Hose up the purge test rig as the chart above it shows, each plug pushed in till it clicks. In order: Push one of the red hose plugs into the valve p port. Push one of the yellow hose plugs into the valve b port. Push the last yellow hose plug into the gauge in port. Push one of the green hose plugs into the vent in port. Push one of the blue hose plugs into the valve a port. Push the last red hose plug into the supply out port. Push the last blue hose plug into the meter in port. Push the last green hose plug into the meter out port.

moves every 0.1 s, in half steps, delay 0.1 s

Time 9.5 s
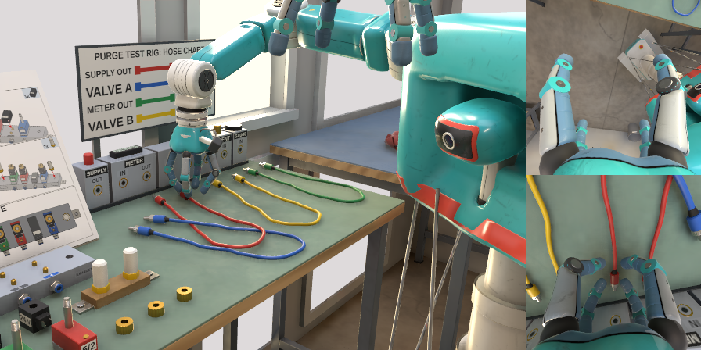C518 R467588505500600499401500514034t500476623i523500623m500523623r477500623e512509557 L520505372500600499468501595126t500573623i573500623m500427623r427500623e570465323

R502510502
R500508502
R500508500
R502508500
R502508502
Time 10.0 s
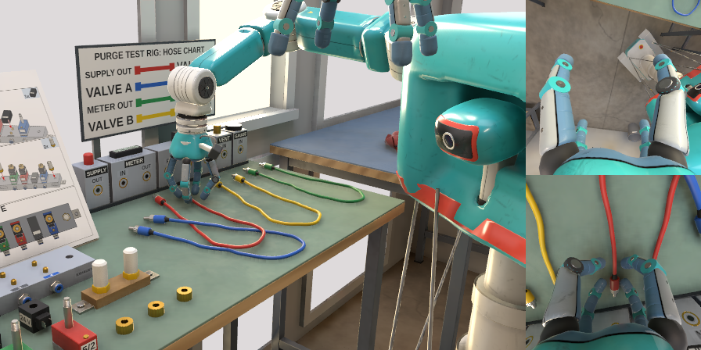C518 R467591505500600499401500514034t500476623i523500623m500523623r477500623e512510556 L520505372500600499468501595126t500573623i573500623m500427623r427500623e570465323

R500508502
R500510500
R502498500i501500500
hold
Ri502500500
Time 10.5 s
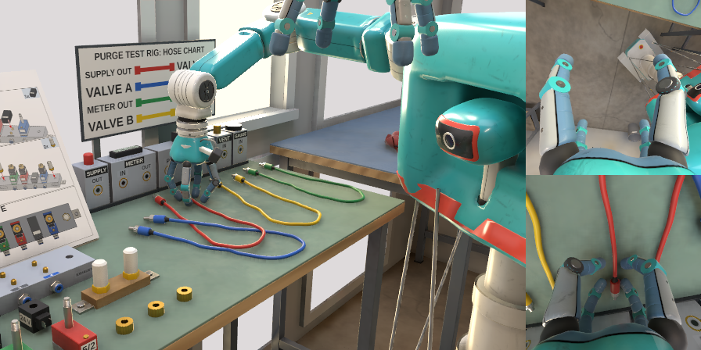C518 R467592505500600499401500514034t500476623i523500623m500523623r477500623e512511556 L520505373500600499468501595126t500573623i573500623m500427623r427500623e570465323

hold
Ri501500500
hold
Rt500502500i498500500m500498500r501500500
R498498502t500506498i490500497m500490497r509500497
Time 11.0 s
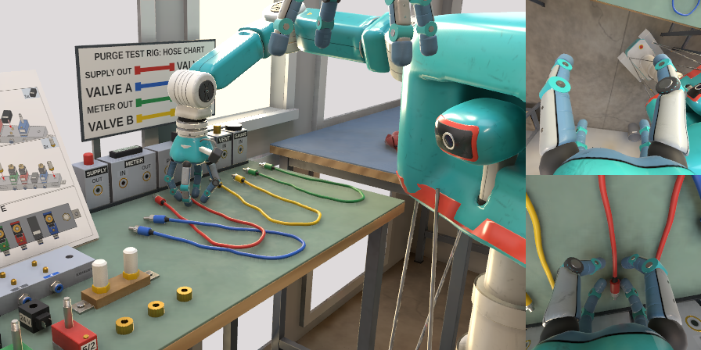C518 R467592505500600499401500514033t500477623i524500623m500523623r477500623e512511556 L520505372500600499468501595126t500573623i573500623m500427623r427500623e570465323

R496498503500498500500t500515494i478500490m500479490r521500490
Rt500521489i470500482m500470482r530500482
R500496500i477500485m500475484r525500484
Rt500512493i483500489m500475484r526500484
hold
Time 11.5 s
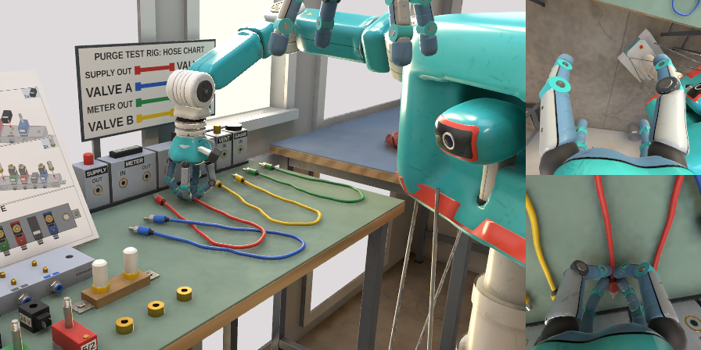C518 R466592506500600499401500514012t500489619i508500617m500514620r484500620e512511556 L520505372500600499468501595126t500573623i573500623m500427623r427500623e570465323

Rt500512493
Ri483500489
Rr526500484
Rm500475484
Rt500513492i482500488r527500483
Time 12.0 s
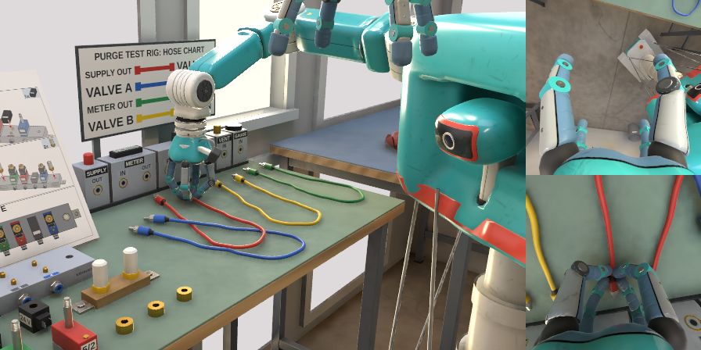C518 R466592506500600499401500514012t500489619i508500618m500514620r484500621e512511556 L520505372500600499468501595126t500573623i573500623m500427623r427500623e570465323

hold
hold
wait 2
Rt500513492m500474483
hold
Ri482500487r528500482
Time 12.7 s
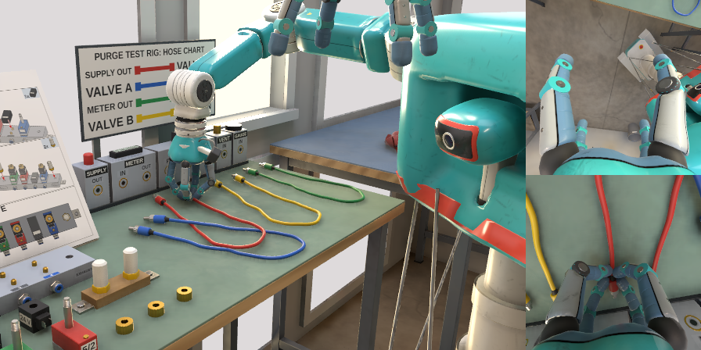C518 R466592506500600499401500514011t500489619i508500618m500514621r484500621e512511556 L520505372500600499468501595126t500573623i573500623m500427623r427500623e570465323

hold
hold
Rt500513492
hold
hold
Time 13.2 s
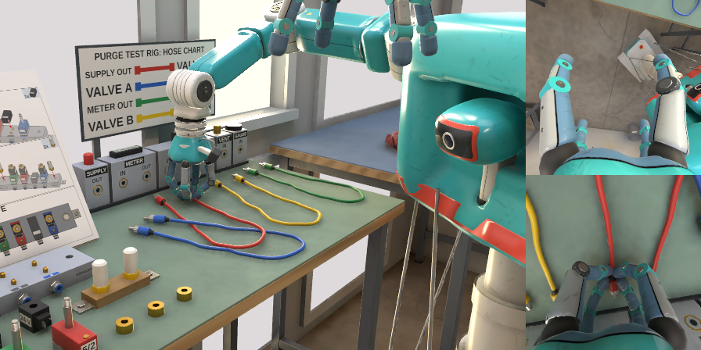C518 R466592506500600499401500514011t500489619i507500618m500514621r484500621e512511556 L520505372500600499468501595126t500573623i573500623m500427623r427500623e570465323

Ri482500487
hold
hold
hold
hold
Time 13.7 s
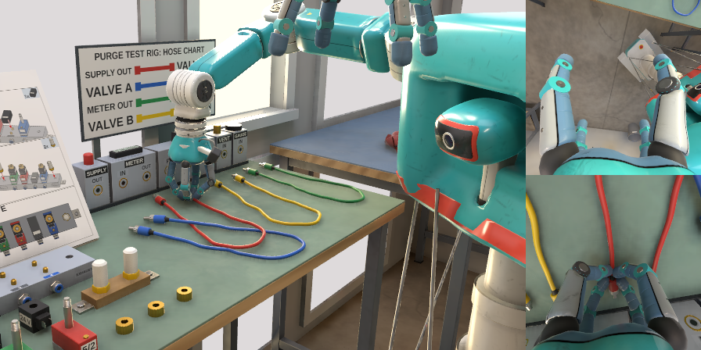C518 R466592506500600499401500514011t500489619i507500618m500514621r484500621e512511556 L520505372500600499468501595126t500573623i573500623m500427623r427500623e570465323

Rt500514492
hold
hold
Rt500514491i481500486m500473482r529500481
hold
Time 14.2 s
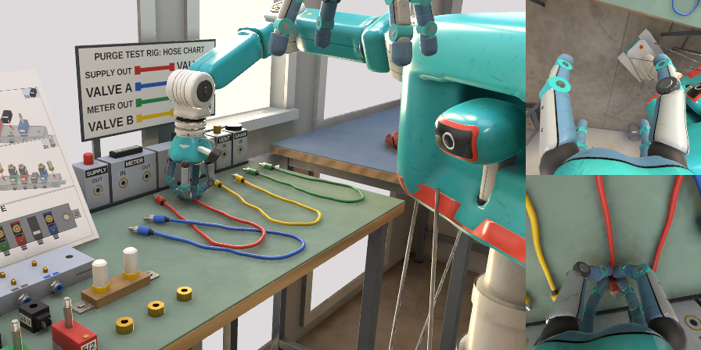C518 R466592506500600499401500514011t500490620i507500618m500514621r484500621e512511556 L520505372500600499468501595126t500573623i573500623m500427623r427500623e570465323

hold
hold
hold
hold
hold
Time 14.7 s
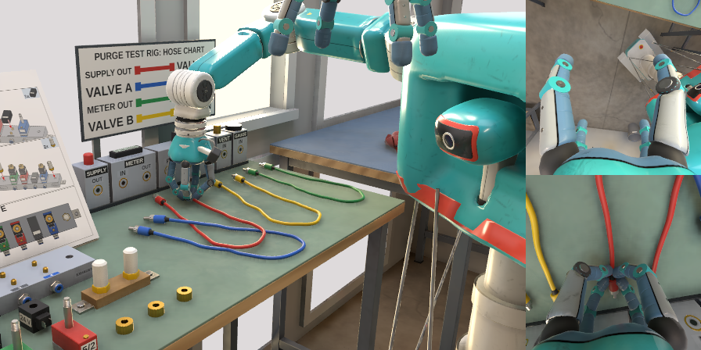C518 R466592506500600499401500514010t500490620i507500618m500513621r484500622e512511556 L520505372500600499468501595126t500573623i573500623m500427623r427500623e570465323

hold
hold
hold
hold
hold
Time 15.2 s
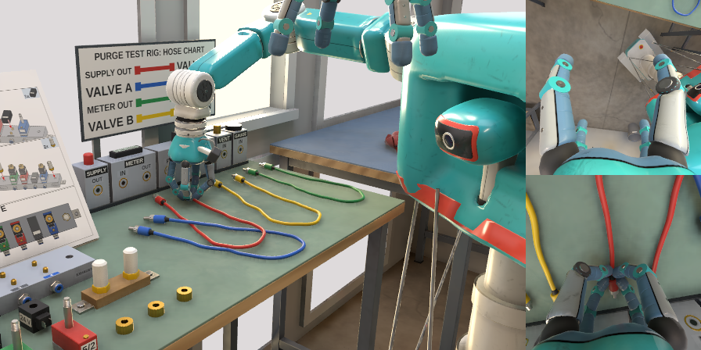C518 R466592506500600500401500514010t500490620i507500618m500513621r484500622e512511556 L520505372500600499468501595126t500573623i573500623m500427623r427500623e570465323

hold
Rt500514491r530500481
hold
hold
Rr530500480
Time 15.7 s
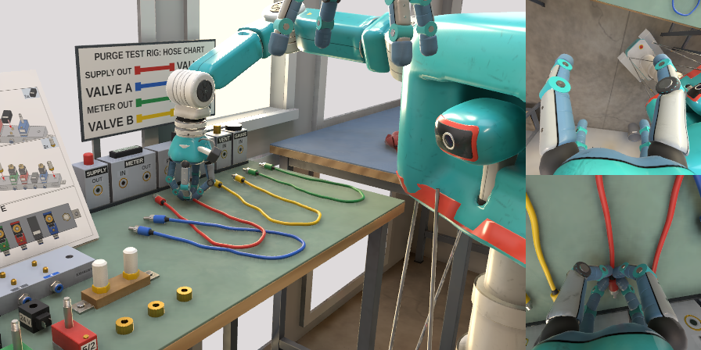C518 R466592506500600500401500514010t500490620i507500618m500513621r484500622e512511556 L520505372500600499468501595126t500573623i573500623m500427623r427500623e570465323

Ri481500486
hold
hold
hold
hold
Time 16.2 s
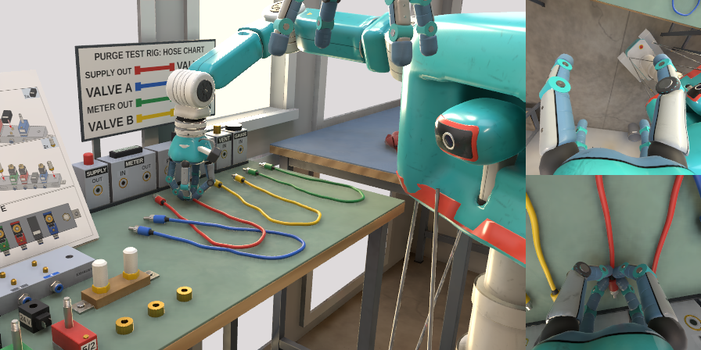C518 R466592506500600500401500514010t500490620i507500619m500513621r484500622e512511556 L520505372500600499468501595126t500573623i573500623m500427623r427500623e570465323

hold
hold
hold
hold
hold
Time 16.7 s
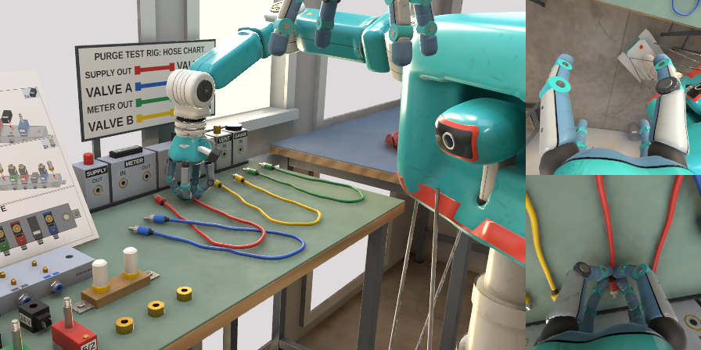C518 R466592506500600500401500514010t500490620i507500619m500513621r484500622e512511556 L520505372500600499468501595126t500573623i573500623m500427623r427500623e570465323

R502474502502490502500
R503454506505480503500
R503454522505476503500
R503468536505474503500
R497486535503478504500
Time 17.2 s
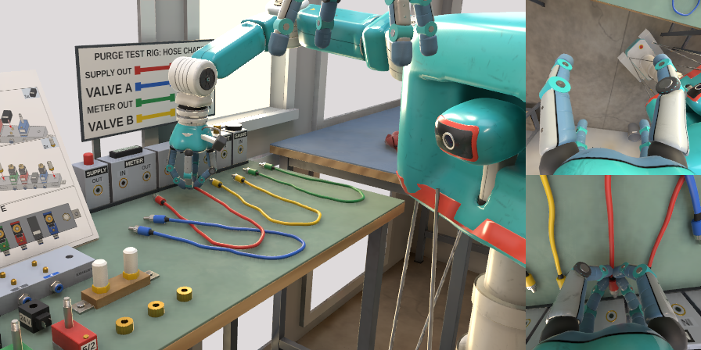C518 R467585509498600502400498499010t500490620i507500619m500513621r484500622e515507559 L520505372500600499468501595126t500573623i573500623m500427623r427500623e570465323

R492498527502484502500
R494502515
R499500504502498500500
Rt500514491
R500496500
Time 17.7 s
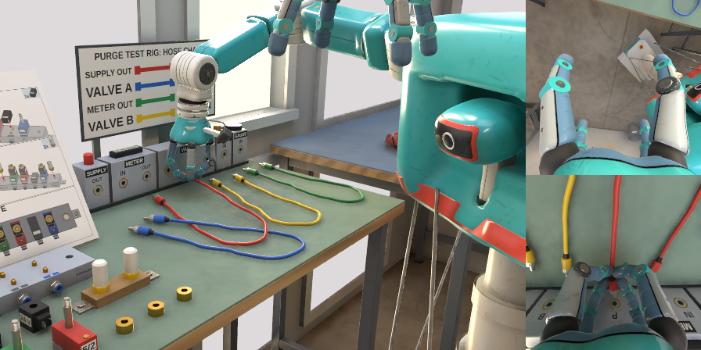C518 R465585514497600504401497489010t500490620i507500618m500513621r484500622e516507560 L520505373500600499468501595126t500573623i573500623m500427623r427500623e570465323

hold
hold
hold
R500496502
R497496505
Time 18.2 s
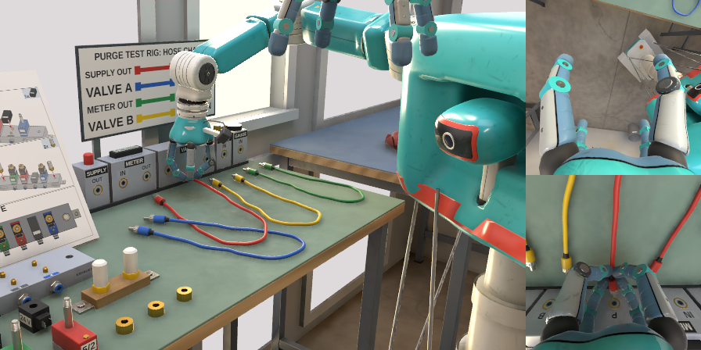C518 R465585514497600504401497489010t500490620i507500619m500513621r484500622e516507560 L520505372500600499468501595126t500573623i573500623m500427623r427500623e570465323

R493496507498500500500
R491494505498502500500
R491494507
R493496505
R493496507
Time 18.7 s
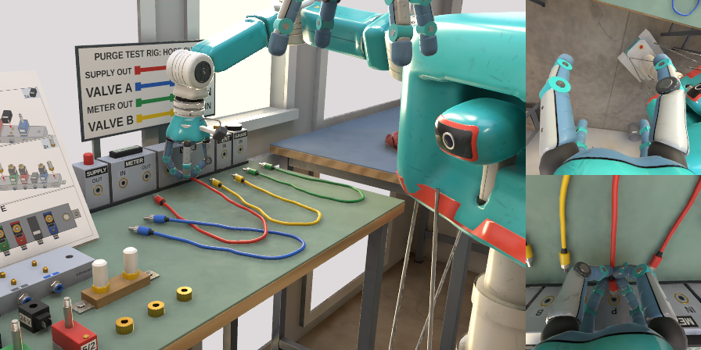C518 R463584515497600503401497490010t500490620i507500619m500513621r484500622e516507559 L520505372500600499468501595126t500573623i573500623m500427623r427500623e570465323

R493496507
R493496507
R493498507500500502500m500473482
R489496508503500506500
R489496508505500507500
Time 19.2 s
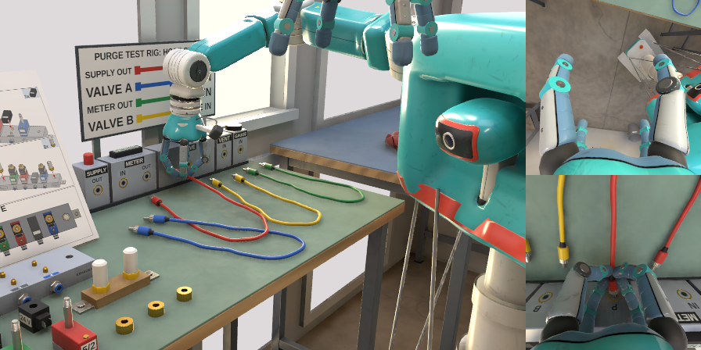C518 R461584517496600503401496490010t500490620i507500619m500513621r484500622e516507559 L520505372500600499468501595126t500573623i573500623m500427623r427500623e570465323

R487496510505500507500
R487496510505500507500
R485494512
R482494515
R480494517
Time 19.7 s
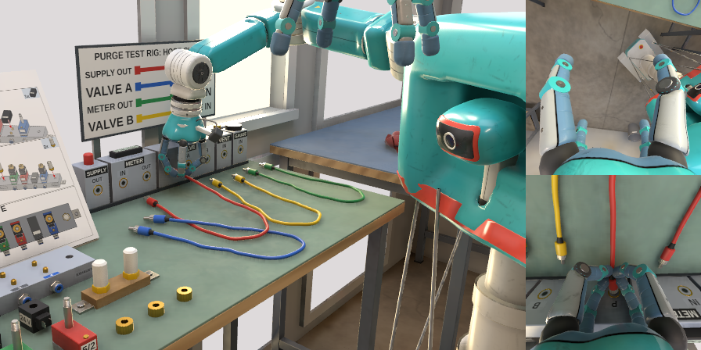C518 R460584517493600506401493490010t500490620i507500619m500513621r484500622e516507559 L521505372500600499468501595126t500573623i573500623m500427623r427500623e570465323

R476494517
R480494517m500473481
R480494517
hold
hold
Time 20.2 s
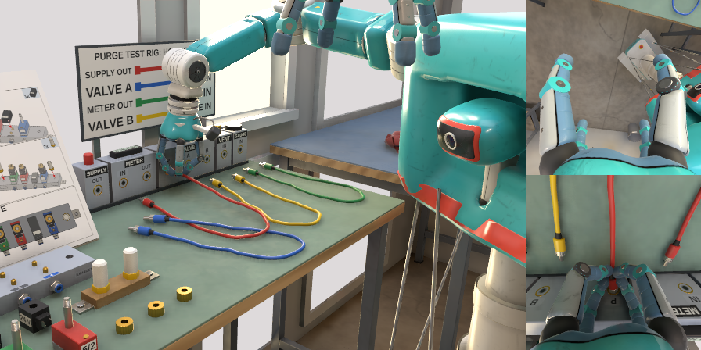C518 R459584518493600506401494490010t500490620i507500619m500513621r484500622e515507559 L521505372500600499468501595126t500573623i573500623m500427623r427500623e570465323

hold
R491494509i480500485
R499496504i481500486
R500496502t500509495i488500492m500480488r522500487
Rt500498500i502500500m500495497r507500496
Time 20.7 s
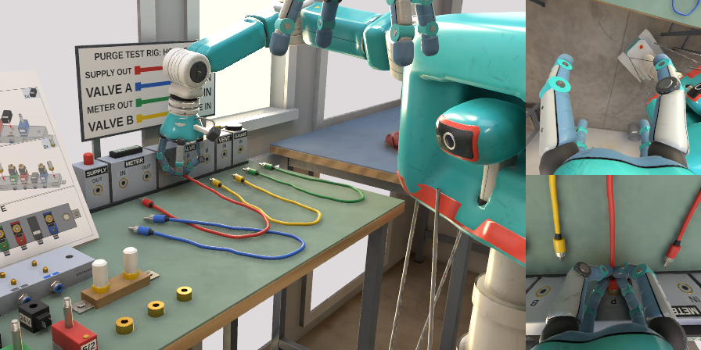C518 R459584518492599506401493491010t500490620i507500619m500514622r484500622e516507559 L520505372500600499468501595126t500573623i573500623m500427623r427500623e570465323

Rt500489503i513500504m500507501r496500500
Rt500488503i515500504m500508501r494500500
Rt500488503i515500504m500508501r494500501
Rt500496501i507500502m500507501r495500501
Ri502500500m500507501r499500500
